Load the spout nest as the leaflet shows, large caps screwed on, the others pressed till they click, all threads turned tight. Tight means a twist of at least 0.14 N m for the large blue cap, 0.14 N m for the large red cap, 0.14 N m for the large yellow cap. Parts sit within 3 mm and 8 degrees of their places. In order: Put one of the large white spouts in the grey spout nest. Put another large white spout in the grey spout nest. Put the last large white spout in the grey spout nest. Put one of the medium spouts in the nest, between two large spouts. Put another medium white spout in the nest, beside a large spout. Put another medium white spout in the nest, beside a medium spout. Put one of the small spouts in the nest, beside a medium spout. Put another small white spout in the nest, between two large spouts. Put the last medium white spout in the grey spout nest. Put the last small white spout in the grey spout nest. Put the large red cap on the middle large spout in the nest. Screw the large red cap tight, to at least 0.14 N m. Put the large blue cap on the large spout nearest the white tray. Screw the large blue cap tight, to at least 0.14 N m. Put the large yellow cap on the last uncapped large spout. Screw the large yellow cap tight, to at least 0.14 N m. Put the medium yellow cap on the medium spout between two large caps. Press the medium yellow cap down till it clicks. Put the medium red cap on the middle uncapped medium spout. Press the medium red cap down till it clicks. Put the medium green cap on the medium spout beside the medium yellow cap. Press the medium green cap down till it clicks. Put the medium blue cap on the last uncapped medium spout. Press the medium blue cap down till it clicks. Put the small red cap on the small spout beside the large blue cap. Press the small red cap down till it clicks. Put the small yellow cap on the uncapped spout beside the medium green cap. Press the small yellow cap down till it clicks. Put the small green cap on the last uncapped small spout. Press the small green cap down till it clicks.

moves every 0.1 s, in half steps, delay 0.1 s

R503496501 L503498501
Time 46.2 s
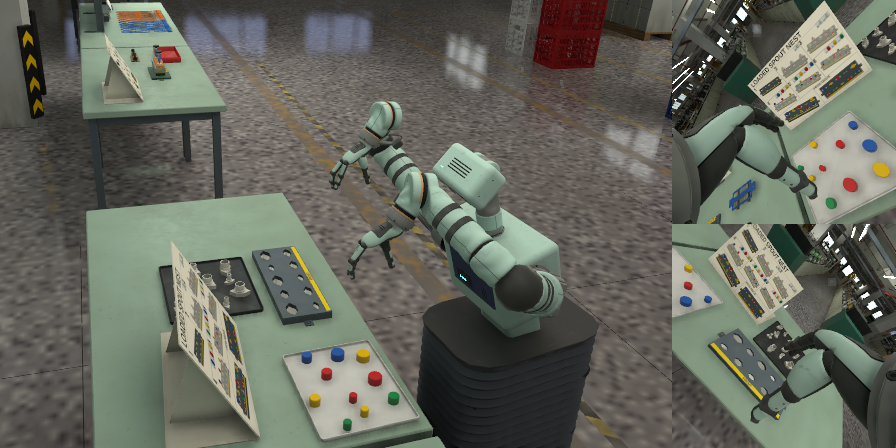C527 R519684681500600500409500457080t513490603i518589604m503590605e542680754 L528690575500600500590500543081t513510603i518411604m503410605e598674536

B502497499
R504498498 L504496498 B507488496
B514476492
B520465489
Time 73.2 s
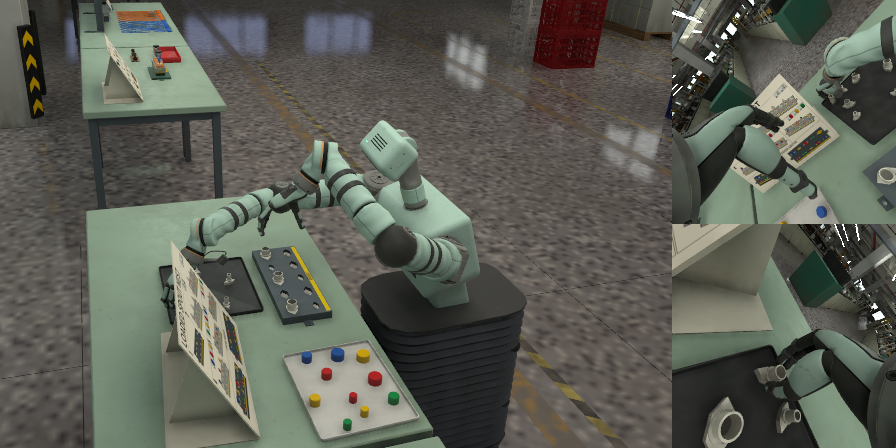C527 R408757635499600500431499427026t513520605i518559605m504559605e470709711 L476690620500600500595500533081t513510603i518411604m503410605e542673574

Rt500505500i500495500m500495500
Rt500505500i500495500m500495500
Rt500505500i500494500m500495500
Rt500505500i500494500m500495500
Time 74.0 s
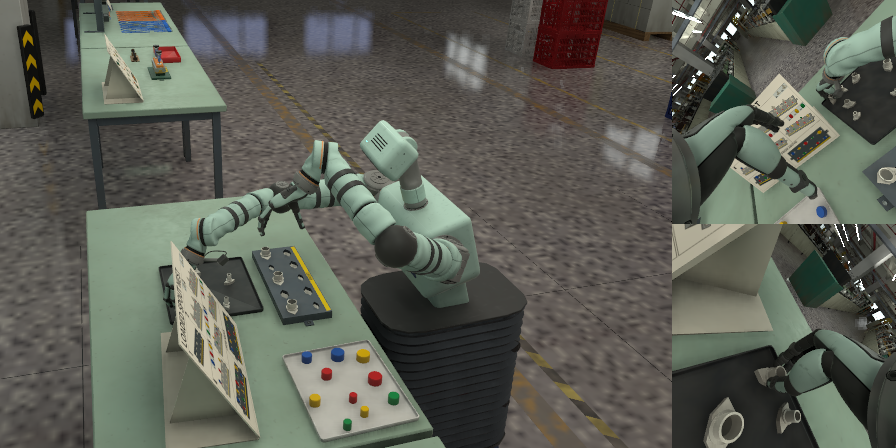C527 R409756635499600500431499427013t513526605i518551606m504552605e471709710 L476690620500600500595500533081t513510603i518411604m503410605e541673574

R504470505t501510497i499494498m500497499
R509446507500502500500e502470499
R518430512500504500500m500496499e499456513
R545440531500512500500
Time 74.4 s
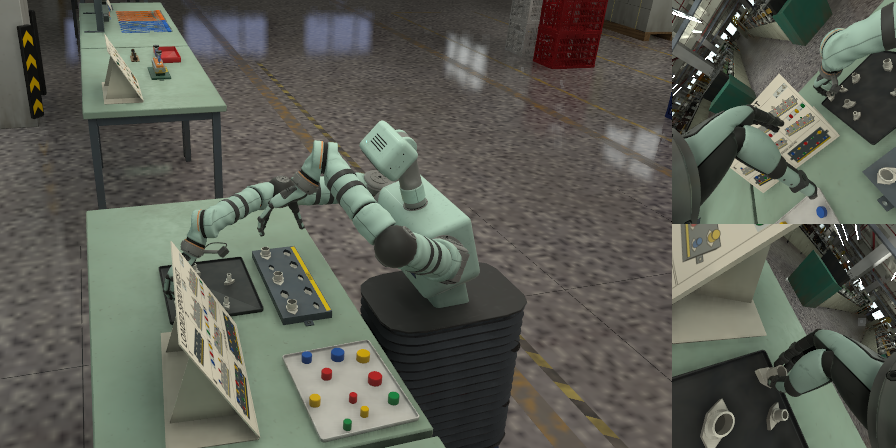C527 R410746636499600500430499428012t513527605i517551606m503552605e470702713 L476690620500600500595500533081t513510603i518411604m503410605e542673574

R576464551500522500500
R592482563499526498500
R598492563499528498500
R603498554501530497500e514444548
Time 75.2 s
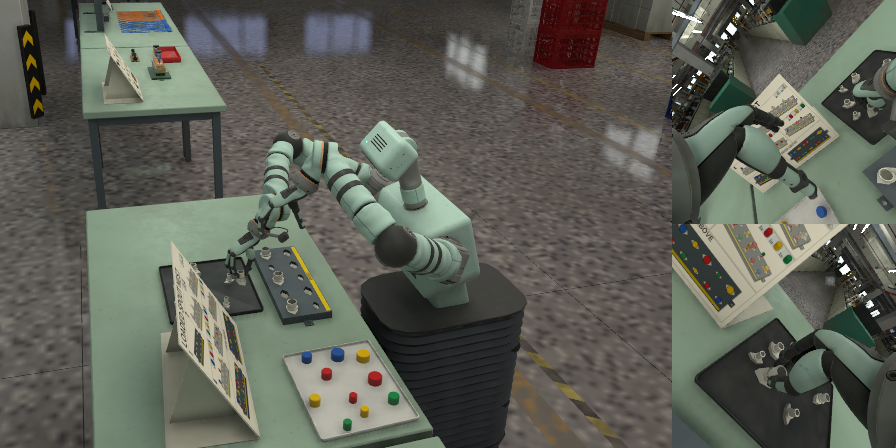C527 R453742655499600499406498465012t513527605i517551606m503551606e475676736 L476690621500600500595500533081t513510603i518411604m503410605e541673574

R611506512501536497500
R598518507502532499500t500508498
R578528504502526499500
R547530504502514499500
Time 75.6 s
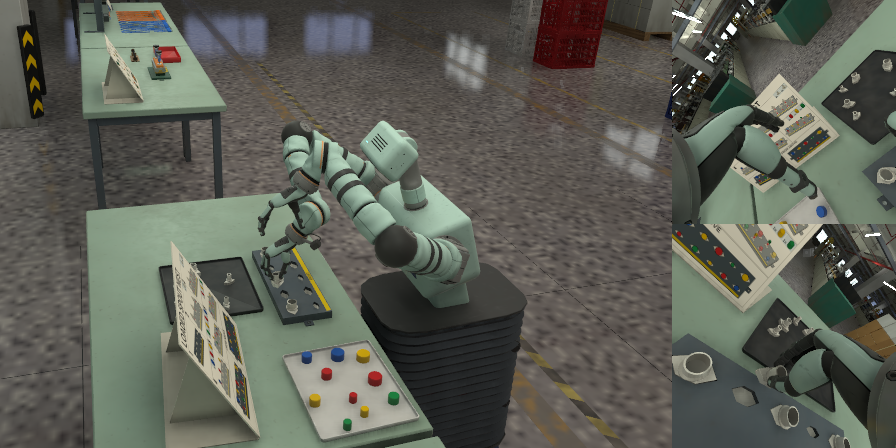C527 R474746657499600499401499489012t513526605i517551606m503551606e482667724 L476690620500600500595500533081t513510603i518411604m503410605e541673574

R521526504501506497500
R508514503501502497500
hold
hold
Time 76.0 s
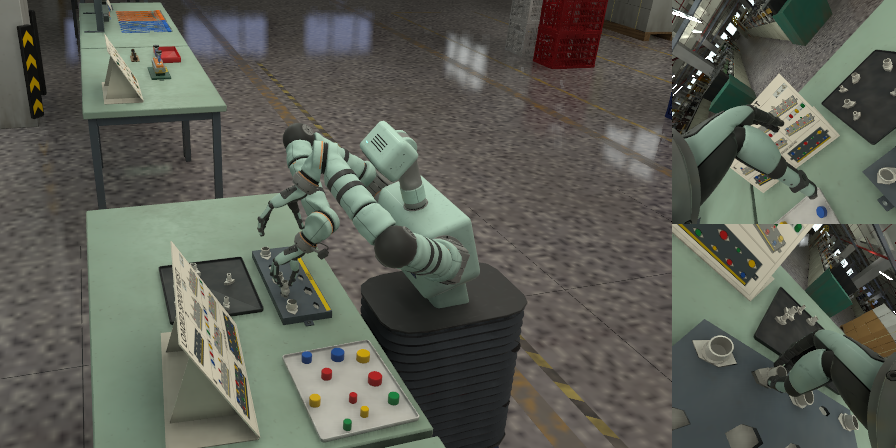C527 R476750657500600500400500491012t513526605i517551606m503551606e482667720 L476690621500600500595500533081t513510603i518411604m503410605e541674574

hold
hold
hold
R498498501
R497498499
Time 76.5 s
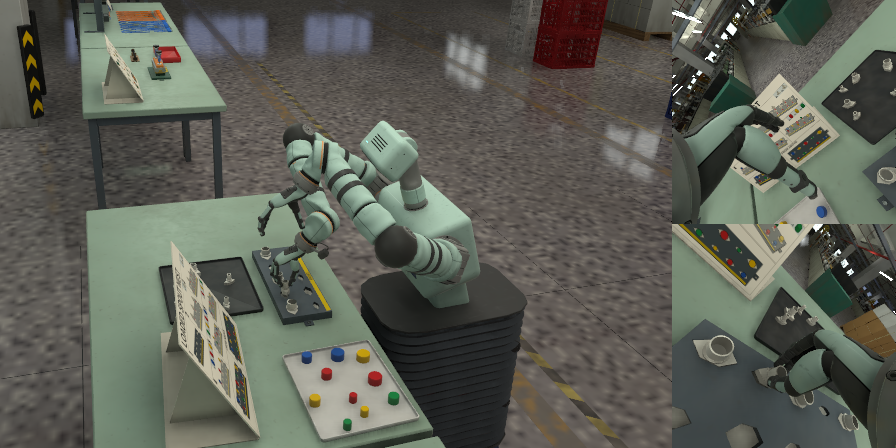C527 R476750657500600500400500491012t513526605i517551606m503551606e482668720 L476690620500600500595500533081t513510603i518411604m503410605e541673574

hold
hold
R503500503500496504500
R506504504499494507500
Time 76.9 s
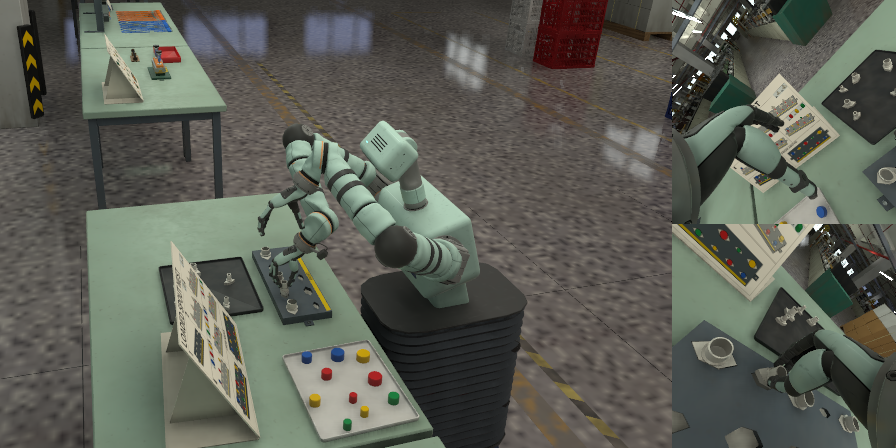C527 R476750656499600500400499491012t513526605i517551606m503551606e482668720 L476690620500600500595500533081t513510603i518411604m503410605e541673574

R503510503
R501514502
R501514502
R503510501
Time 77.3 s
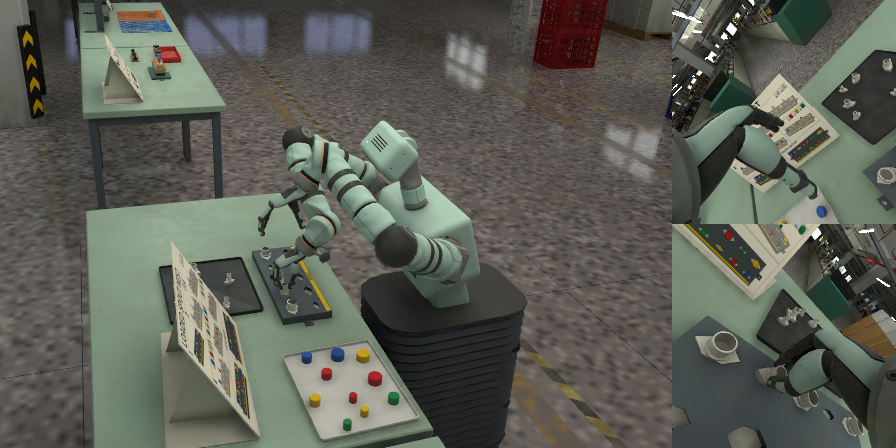C527 R476753657497600499401497488012t513526605i517551606m503551606e481669719 L476690620500600500595500533081t513510603i518411604m503410605e541673574

R503504503
hold
hold
hold
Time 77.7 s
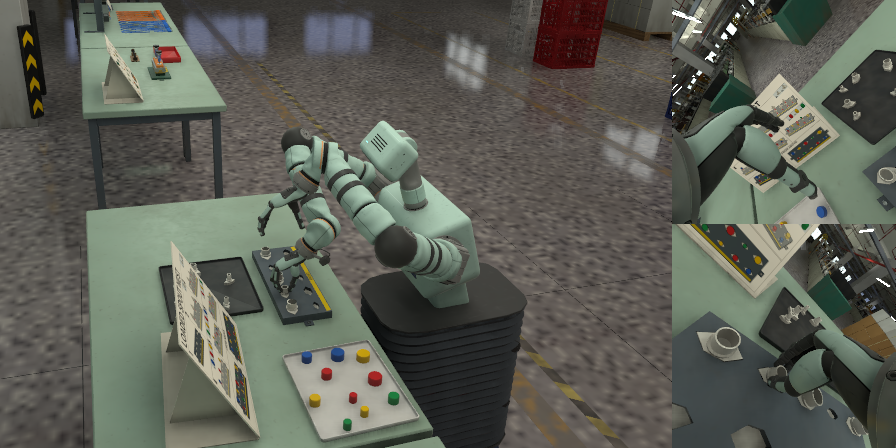C527 R476755657497600499401497488012t513526605i517551606m503551606e481670718 L476690620500600500595500533081t513510603i518411604m503410605e541673574

R501498502500498500500t499506499i500495499m500498499
Rt500502500i500498500m500499500
Rt500499500i500501500m500501500
R503494501i500502500m500502500
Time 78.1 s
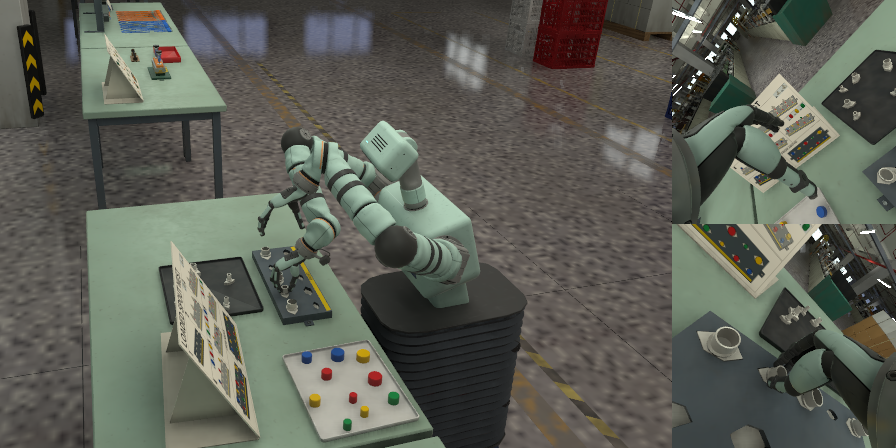C527 R476754657497600499401497488014t513525605i518551606m503552606e481670719 L476690620500600500595500533081t513510603i518411604m503410605e541673574

R503486501t500498500i500502500m500502500
R498474501t500498500i500503500m500503500
R478460499500488500500t500495500i500506500m500505500
R452454494500474500500t500490499i500511499m500510499
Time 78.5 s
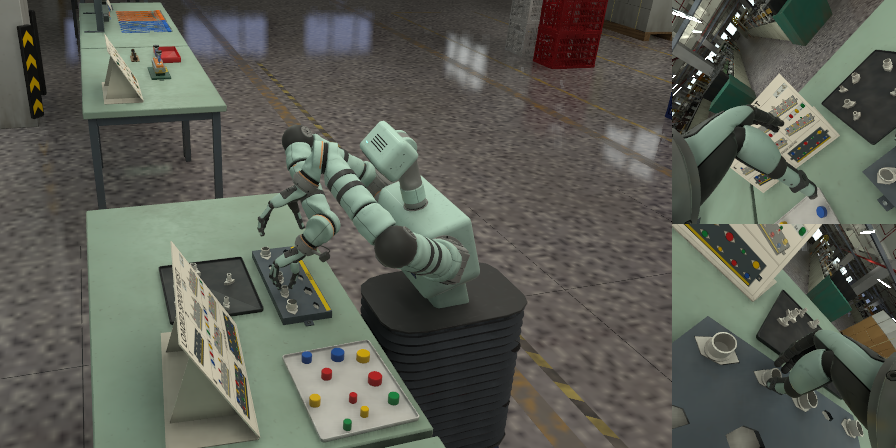C527 R474749656497600500401497484020t512523605i518555606m503555606e481668723 L476690620500600500595500533081t513510603i518411604m503410605e541673574

R423468491499460498500t500487499i500513499m500513499
R400484488501448497500t500490500m500510500
R388494486500442500500e462568564
R387496484498442501500t500498500
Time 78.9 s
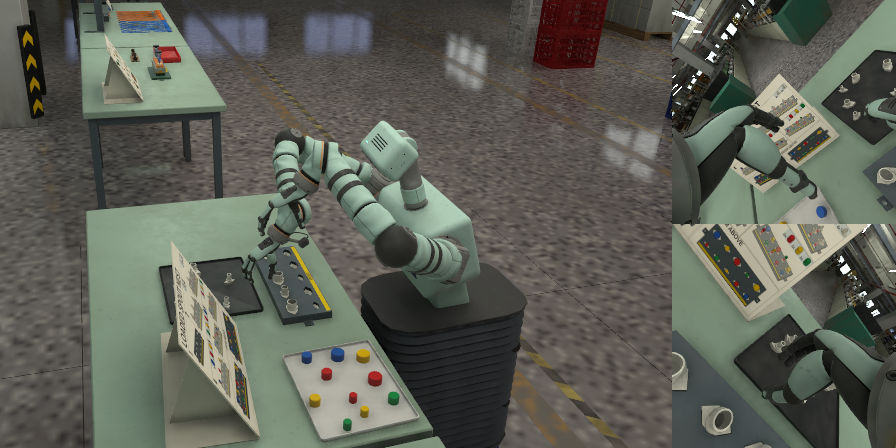C527 R453745653499600500414499449044t512511605i518567605m503567605e473679737 L476690621500600500595500533081t513510603i518411604m503410605e541673574

R391496478498444501500
R395498472500446500500
R408506467498454501500
R428514467498464501500
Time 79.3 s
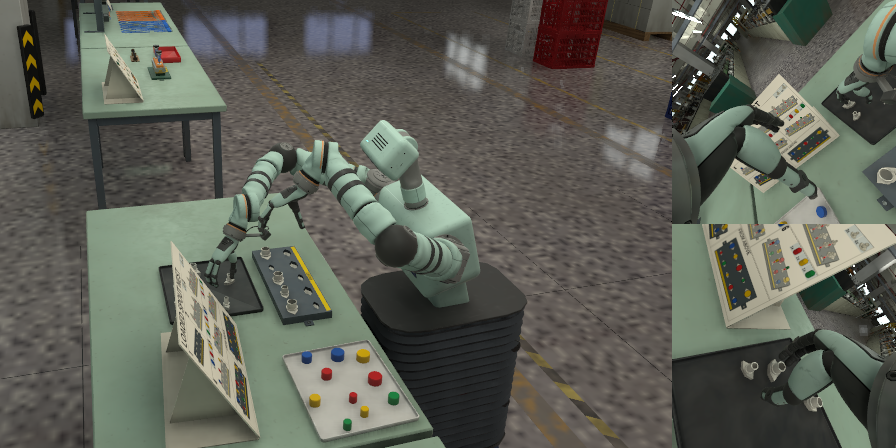C527 R430746648500600500441500420045t512510604i518568605m503568605e468693736 L476690621500600500595500533081t513510603i518411604m503410605e541673574

R457520479498480501500
R484522492498492501500
R499512498
hold
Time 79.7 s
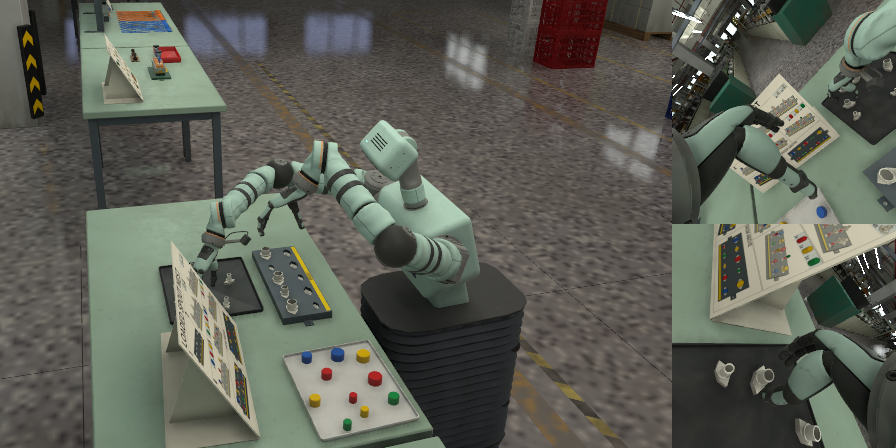C527 R424750645500600500449500414045t512510604i518568605m503568605e467700732 L476690621500600500595500533081t513510603i518411604m503410605e542673574

hold
hold
hold
hold
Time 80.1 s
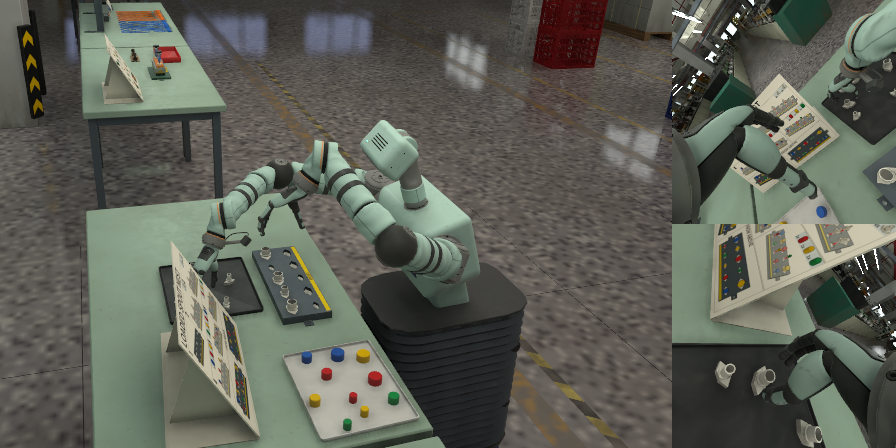C527 R424750645500600500449500414045t512510604i518568605m503568605e467700732 L476690621500600500595500533081t513510603i518411604m503410605e542673574

hold
R505496502
hold
R503496501
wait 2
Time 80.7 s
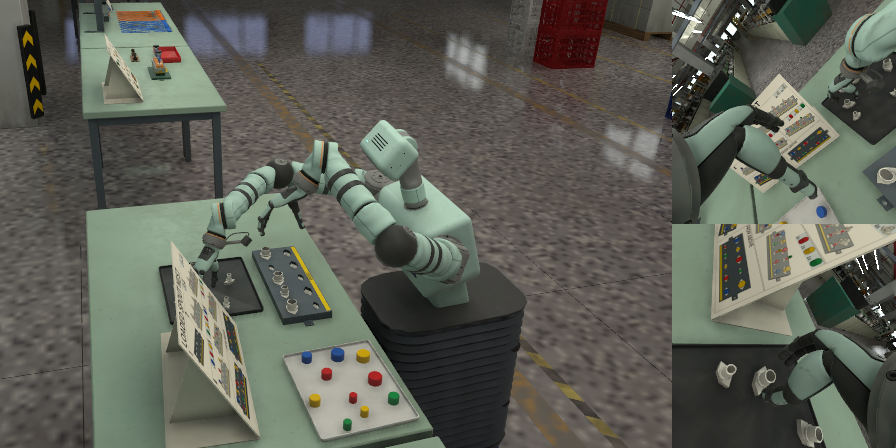C527 R424750645500600500449500414045t512510604i518568605m503568605e467700732 L476690621500600500595500533081t513510603i518411604m503410605e542673574

R500510500498498501500t500506500i500495500m500495500
R500522500
R501526502i500495500m500495500
R503522501500498500500t500504500i500495500m500495500
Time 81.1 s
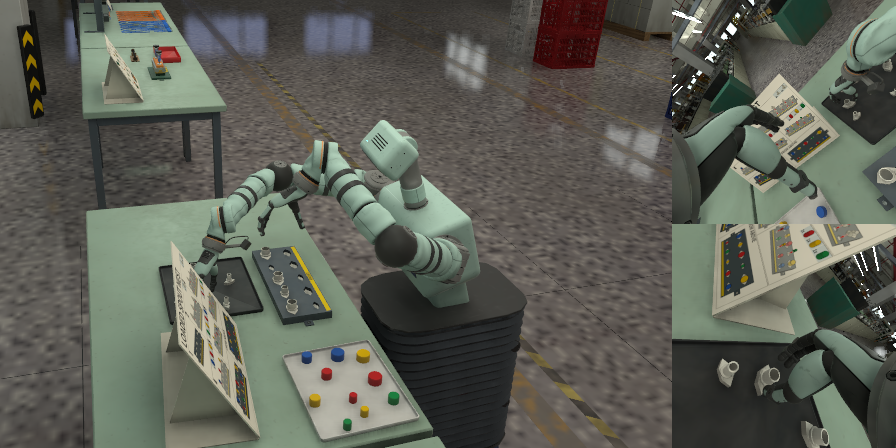C527 R424755645500600499450499414035t512515604i518563605m503563605e467702732 L476690621500600500595500533081t513510603i518411604m503410605e541673574

R503512501t500504500i500495500m500495500
Rt500504500i500496500m500495500
Rt500504500i500496500m500494500
Rt500504500i500496500m500495500
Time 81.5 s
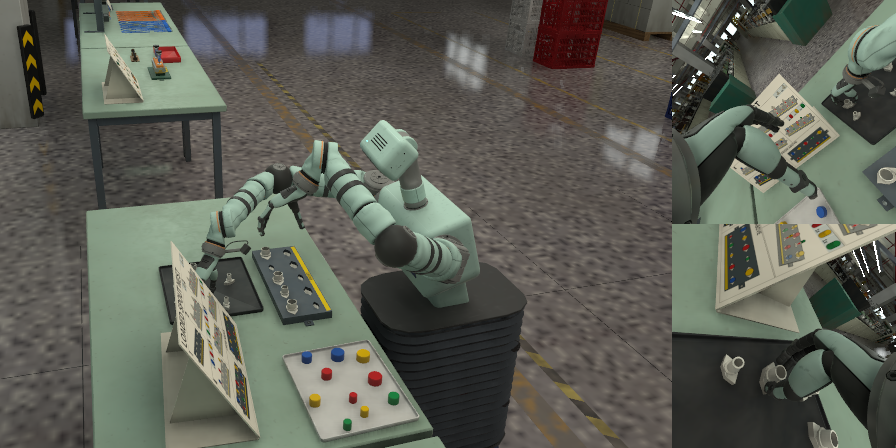C527 R424757644500600499450499413025t513519605i518558605m503557605e466704732 L476690621500600500595500533081t513510603i518411604m503410605e542673574

R503496501t500504500i500496500m500494500
Rt500505500i500496500m500494500
Rt500505500i500495500m500494500
Rt500505500i500495500m500494500
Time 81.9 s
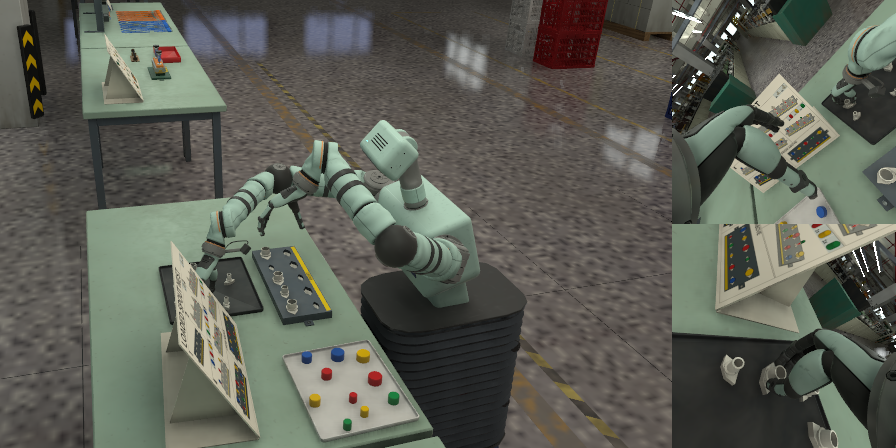C527 R424756644500600499450499413015t513524605i518553605m503550606e467703732 L476690621500600500595500533081t513510603i518411604m503410605e542673574

Rt500500499i500495500m500499499
Rt500503499i500499500m501498499
Rt500507498i500498499m501497498
R503494501t501509498
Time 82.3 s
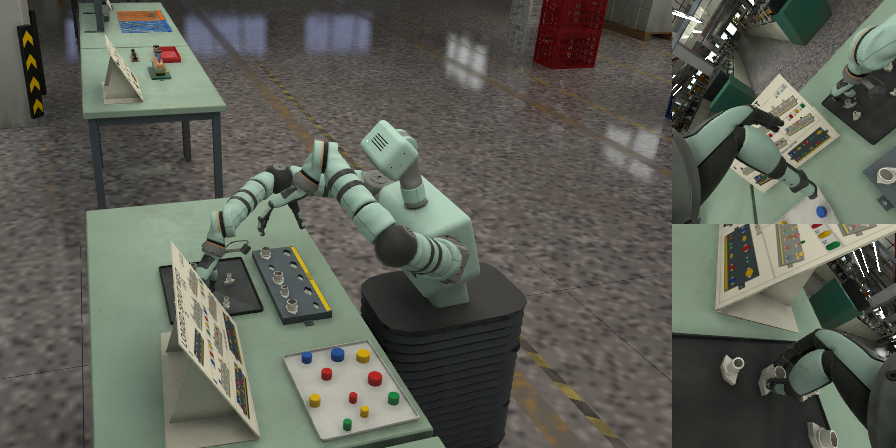C527 R424756644500600499450499413013t513524604i518551605m504549606e467703732 L476690621500600500595500533081t513510603i518411604m503410605e542673574

R503484501t500507499m500497499
R503470503t500506499
R508448508
R515432520500496500500e505462517
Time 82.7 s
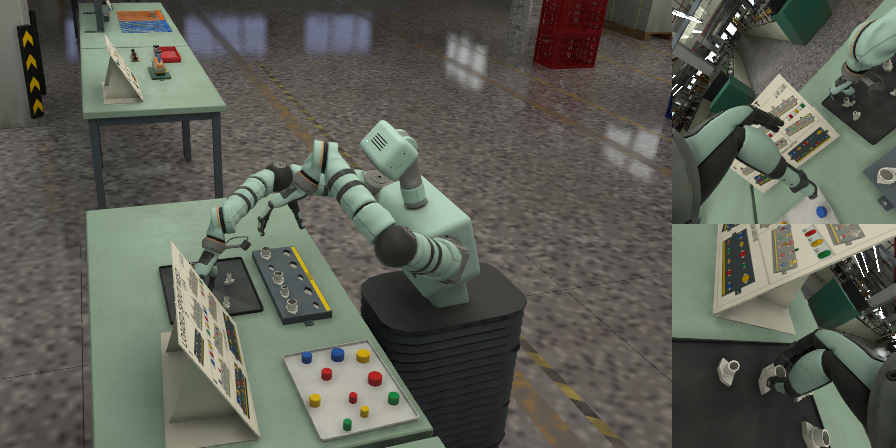C527 R424750645500600499450499413013t513525605i518552605m503550606e467700733 L476690621500600500595500533081t513510603i518411604m503410605e542673574

R534444551500490500500e505464552
R555464579500484500500i500497499
R564482595500480500500t500507499i500496499
R568494600499480498500t500507498m500496499
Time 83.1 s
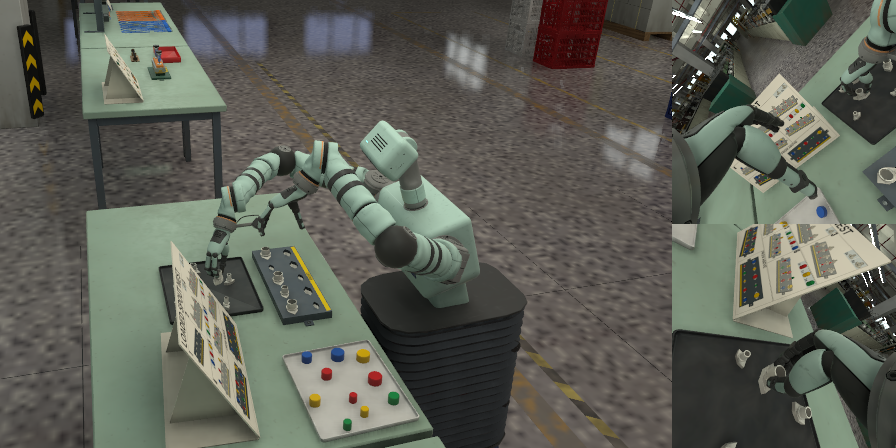C527 R435742660498600499460498408013t513525605i518551605m503549606e470694751 L476690621500600500595500533081t513510603i518411604m503410605e541673574

R567498598501480497500
R566498596503478497500
R566498596503478497500t500507498m500496498
R567498598501480497500
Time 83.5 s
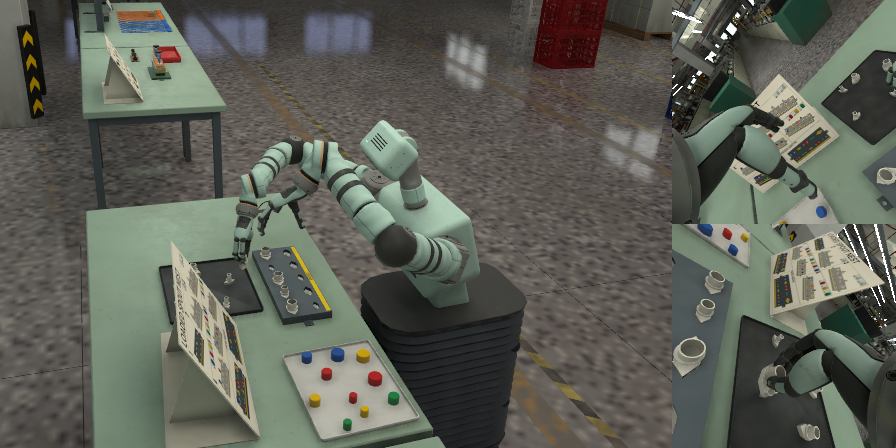C527 R449742681499600499475498403012t513525605i518551605m503549606e478694774 L476690621500600500595500533081t513510603i518411604m503410605e541673574

R569498597501480497500
R569500597501478497500
R566504596501478497500
R563508593503480497500
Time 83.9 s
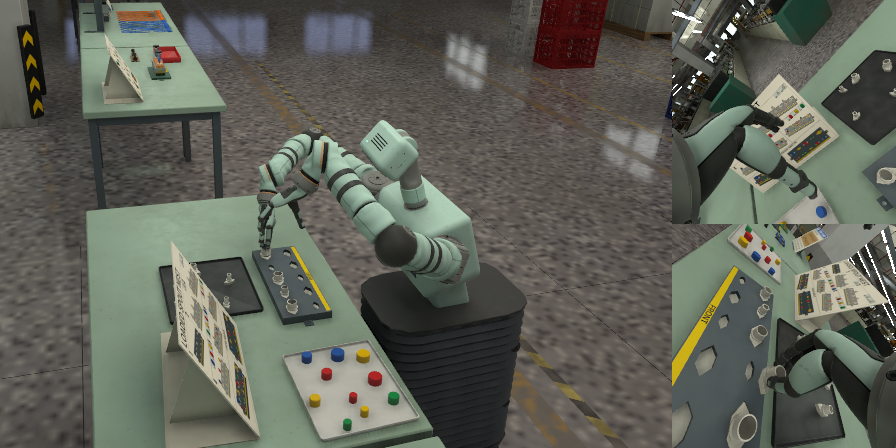C527 R464742702499600498490498401012t513525605i518551605m503549606e495693793 L476690621500600500595500533081t513510603i518411604m503410605e541673574

R556518581503482497500
R546528563501486497500
R529530538502492499500
R513526516502496499500
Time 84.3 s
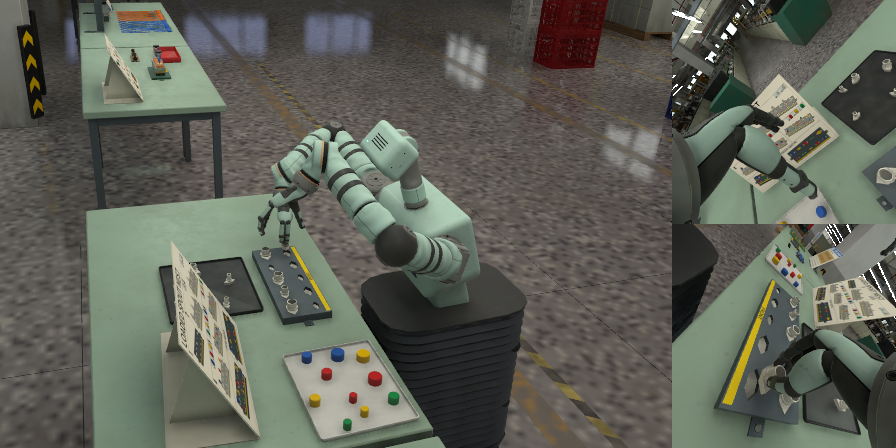C527 R474748716499600498500498400012t513525605i518551605m503549606e509692802 L476690621500600500595500533081t513510603i518411604m503410605e541673574

R504514505
hold
hold
hold
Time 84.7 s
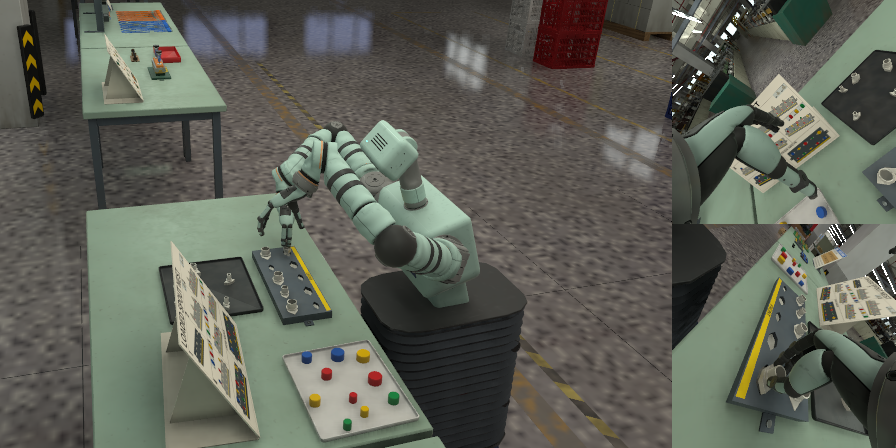C527 R474750717500600499500499400012t513525605i518551605m503549606e509692802 L476690621500600500595500533081t513510603i518411604m503410605e541673574

R502498499499492498500
R501502497499484498500
R501508497498484501500
R502512499498488501500
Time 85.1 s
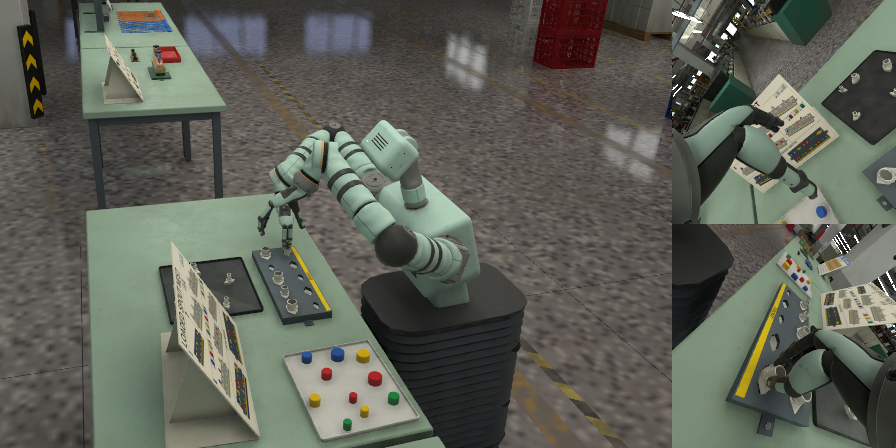C527 R474751717501600498509498400012t513525605i518551605m503549606e507693801 L476690621500600500595500533081t513510603i518411604m503410605e541673574

R504514498
R504512498
R504506498
hold
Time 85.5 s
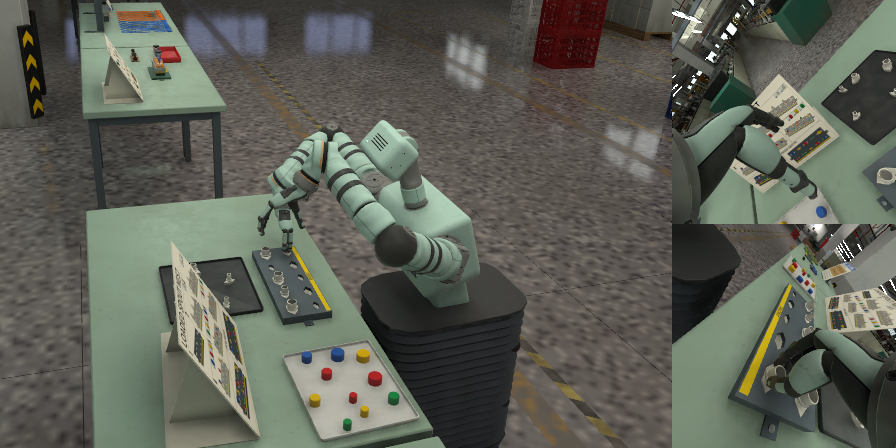C527 R474754716501600498512498401012t513525605i518551605m503549606e506693800 L476690621500600500595500533081t513510603i518411604m503410605e541673574

R503498501
hold
Rt499505499m501497499
Rt500502500i500499500m500499500
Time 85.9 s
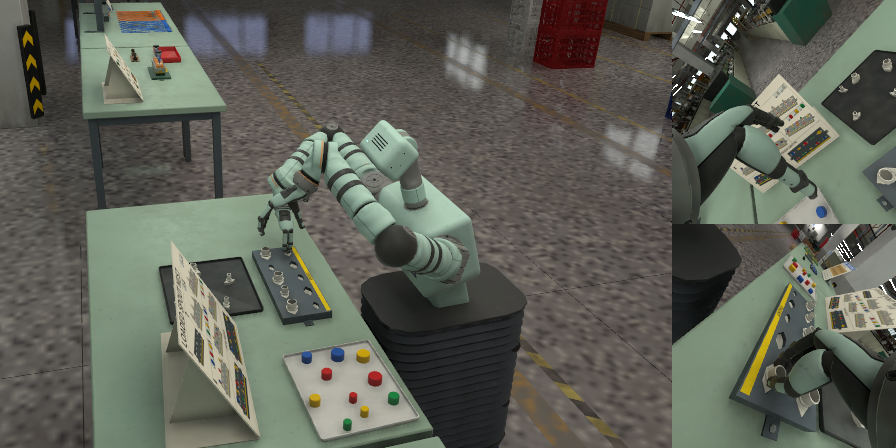C527 R474754717501600498512498401012t513525605i518551605m503549606e506693801 L476690621500600500595500533081t513510603i518411604m503410605e541673574

R502498499500498500500t500499500i500501500m500501500
R502496499t500499500i500502500m500501500
R502494499500500500500t500498500i500502500m500502500
R502484499t500498500i500503500m500503500
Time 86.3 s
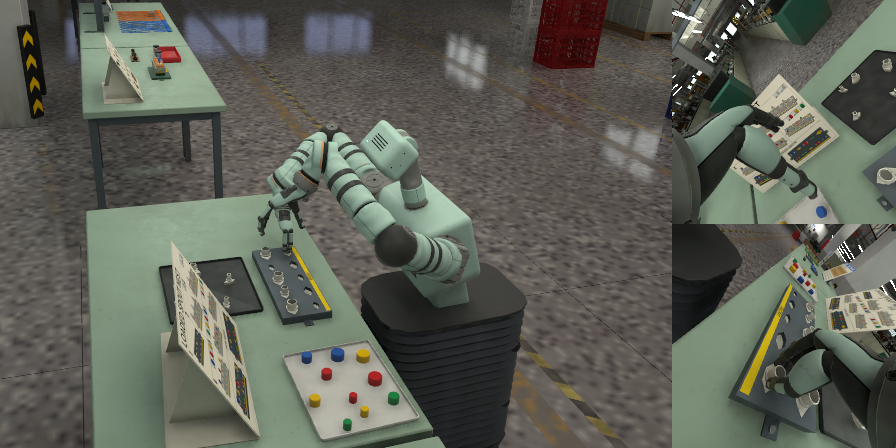C527 R474754716501600498512498401016t513523605i518553605m503551606e506693800 L476690621500600500595500533081t513510603i518411604m503410605e541673574

R499470498500504500500t500495500i500506500m500507500
R480458489500518500500t500490500i500510500m500513500
R456456477500534500500t500487500i500513500m500515500
R433468465500550500500t500491500m500511499
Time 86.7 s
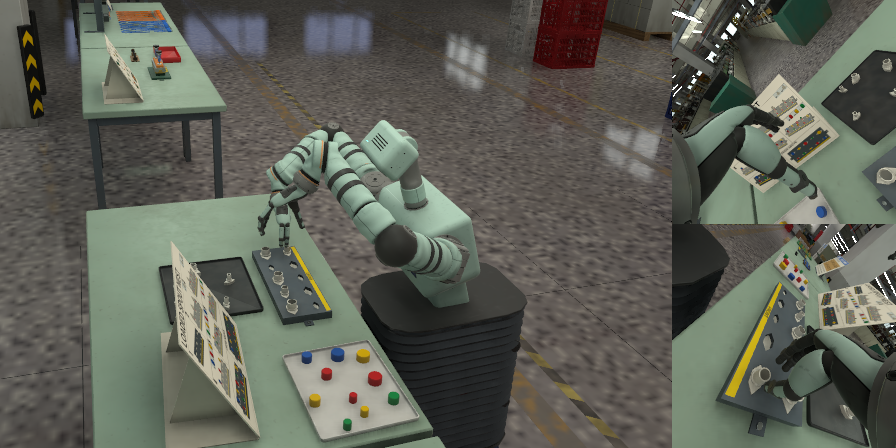C527 R471748715501600498503498400030t513517605i518560605m503560606e506693800 L476690621500600500595500533081t513510603i518411604m503410605e541673574

R418484459501562502500e451502466
R410494455501568502500
R410496455501570502500
R412496457501570502500
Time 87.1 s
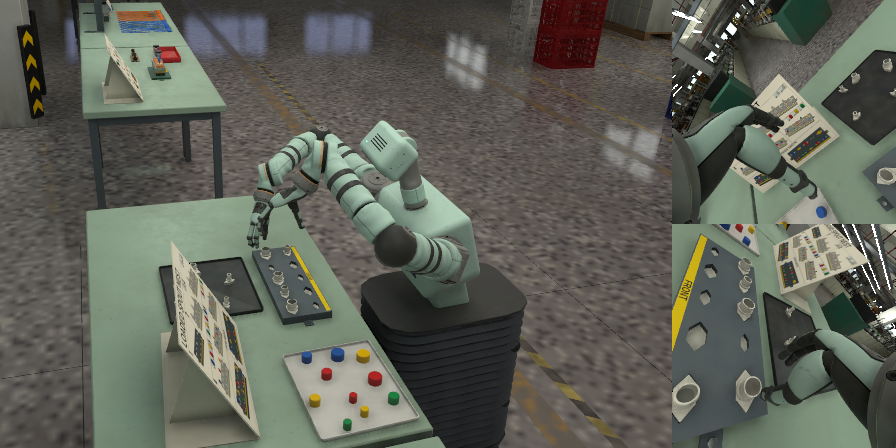C527 R449745705501600499451500413045t513510605i518568605m503568605e493693791 L476690621500600500595500533081t513510603i518411604m503410605e541674574

R412496457501568502500
R412496455502568504500
R410496455502568504500
R410496455500568504500
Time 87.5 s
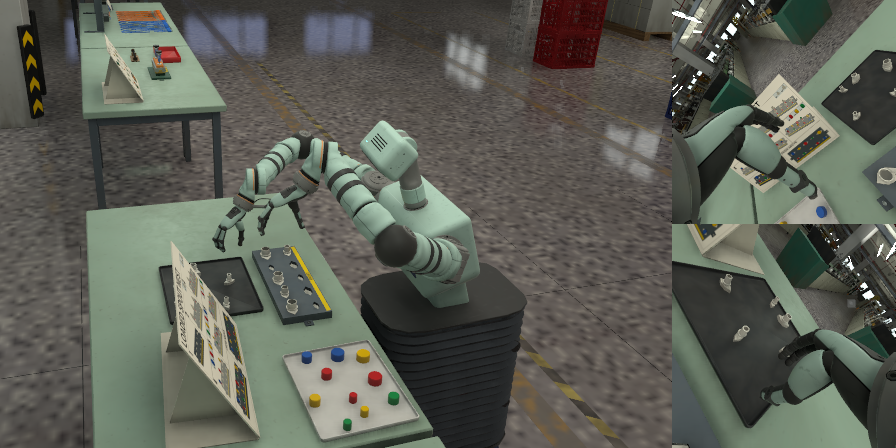C527 R428745696501600500414501449045t513510605i518568605m503568605e479694776 L476690621500600500595500533081t513510603i518411604m503410605e541673574

R412500457502568504500e450498395
R420506460502562504500e460496395
R433512465502552504500e469510407
R458518478501534502500e481514434
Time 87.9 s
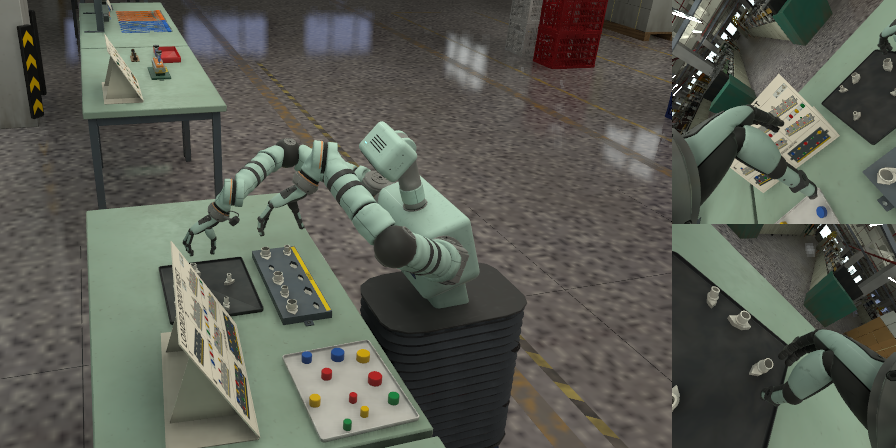C527 R410747687501600500400501493045t513510605i518568605m503568605e470694755 L476690621500600500595500533081t513510603i518411604m503410605e541673574

R482522493501518502500
R495512498
hold
hold
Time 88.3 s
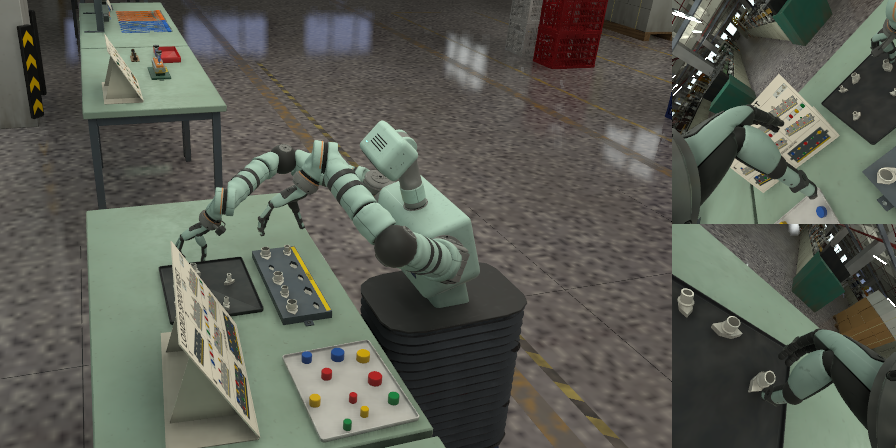C527 R407750686501600500400501501045t513510605i518568605m503568605e469695750 L476690621500600500595500533081t513510603i518411604m503410605e541673574

hold
R501510502499502503500t500507500i500495500m500495500
R502524504
R503526503i500495500m500495500
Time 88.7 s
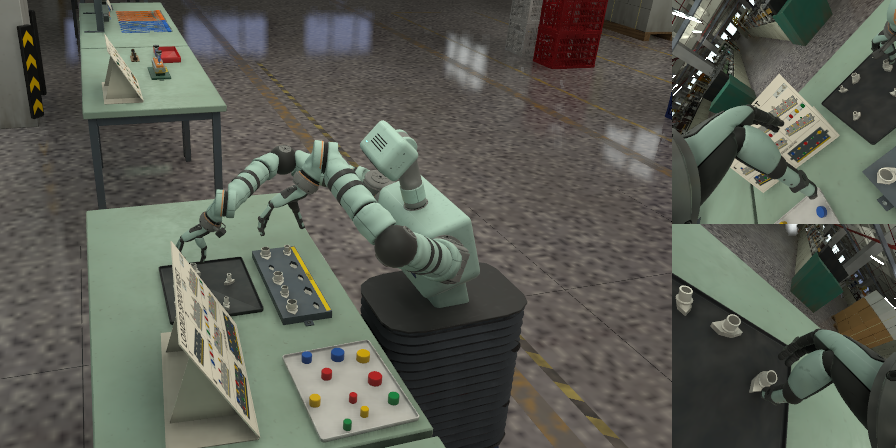C527 R407753686499600500400499502038t513514605i518565605m503565605e469696751 L476690621500600500595500533081t513510603i518411604m503410605e541673574

R503522501t500505500i500495500m500495500
R503512501t500505500i500495500m500495500
Rt499505500i500495500m500495500
Rt499505499i500494500m500495500
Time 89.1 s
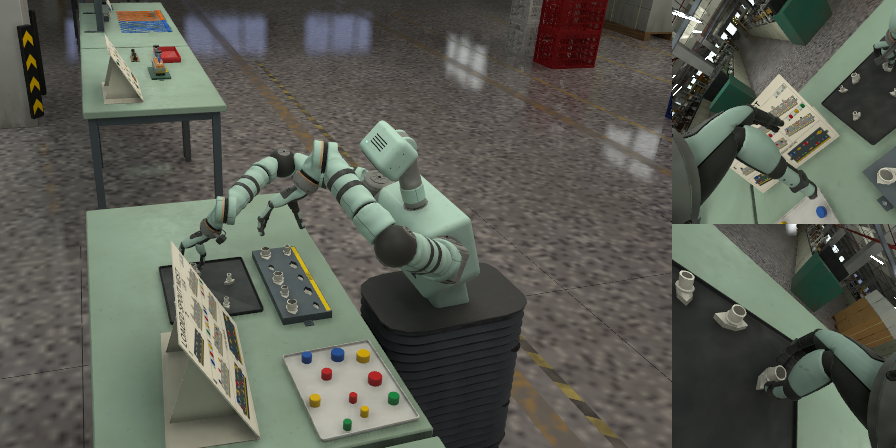C527 R407757686499600500400499502028t513519605i518560605m503560605e468698751 L476690621500600500595500533081t513510603i518411604m503410605e541673574

Rt500506499i500494500m500495500
Ri500494500m500495500
Ri500494500m500495500
Rt500503500i500494500m500495500
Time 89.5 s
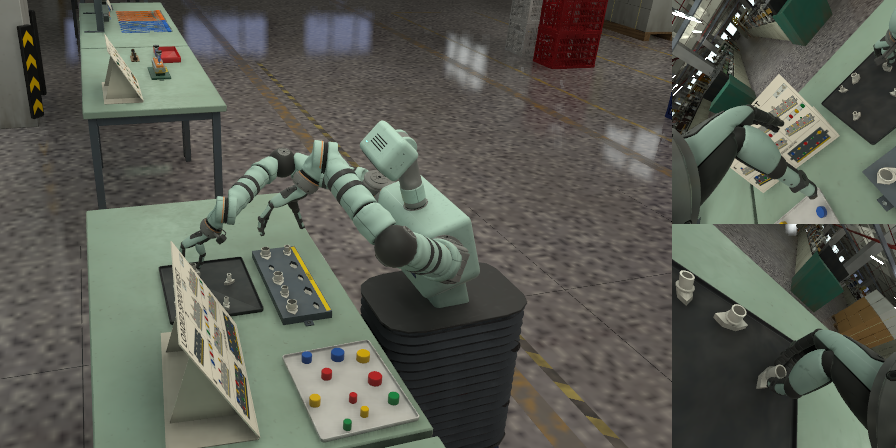C527 R407757686499600500400499502015t513525604i518553606m503553605e468698751 L476690621500600500595500533081t513510603i518411604m503410605e541673574

Rt500498500i500499499m500495500
Rm500495500
Rt500502500i499497499m501500500
Rt500508498i499494499m500500499
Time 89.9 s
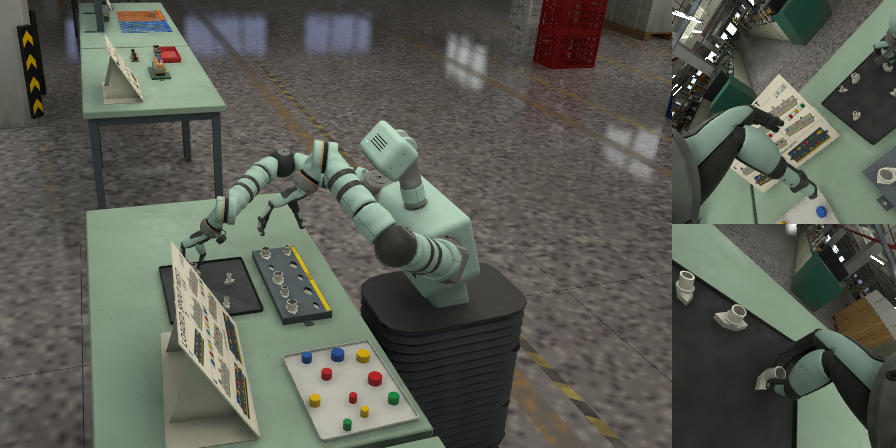C527 R407756686499600500400499502015t513523604i518551605m503549606e468698751 L476690621500600500595500533081t513510603i518411604m503410605e541673574

hold
R503484501t500506498
R504468500501498502500t501505499
R512444502501492502500
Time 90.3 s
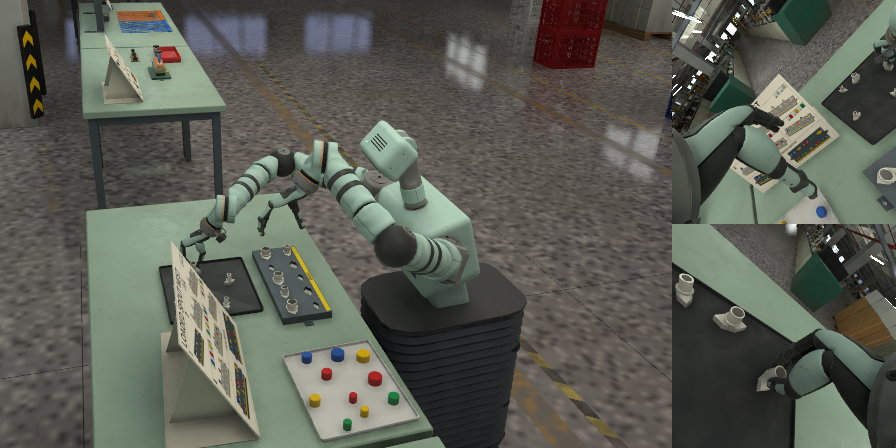C527 R407753686499600500400499501013t512525604i518550606m503550605e469697751 L476690621500600500595500533081t513510603i518411604m503410605e541673574

R522428506500484500500
R548442510500462500500
R571470514500442500500t501506499
R581486516501434497500t501507499i500495499
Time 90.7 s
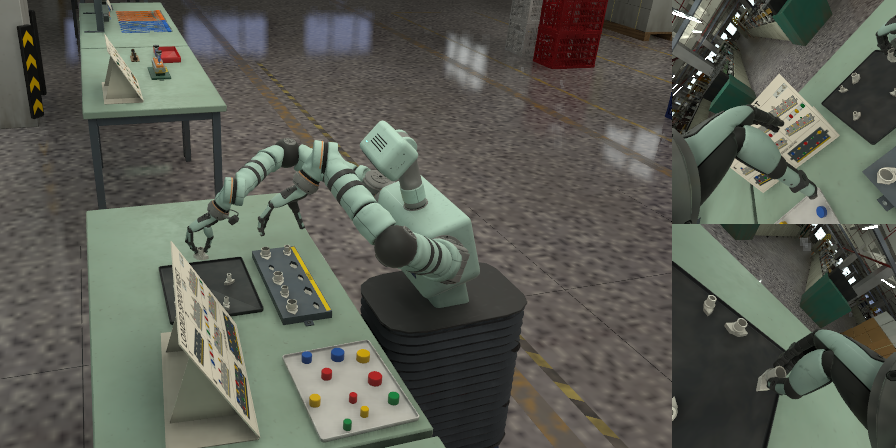C527 R417742688498600500404498473013t513524604i517550606m503550605e473693762 L476690621500600500595500533081t513510603i518411604m503410605e541673574

R583494517501430497500i500494498
R583498517499430498500t501507498
R582498515499430498500m501498500e528506556
R582498515499430498500e529502544
